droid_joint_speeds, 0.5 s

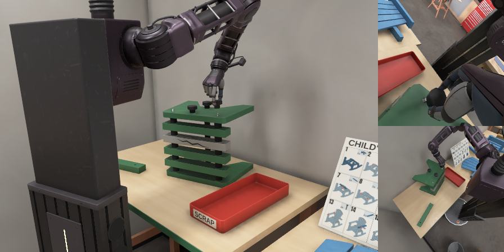R joints 118 29 -141 93 141 -80 -142, 421 -166 1069, 7 0 -100, -100 5 -7, 18, tips 12 18 104, 13 59 106, 6 38 53, -8 36 47, -18 35 43. Torso joints 767. Base. Camera -635 -665 1290, 83 49 -26, 50 -87 -4

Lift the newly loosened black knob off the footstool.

[-0.09, 0.64, 0.55, 0.22, -0.12, 0.47, 1.86, 0.96, 0.000, 0.000, 0.000, 0.000, 0.000, 0.000, 0.000, 0.000, 0.000, 0.000, 0.000, 0.000, 0.000, 0.000, 0.000, -0.002, 0.000, 0.000, 0.000]
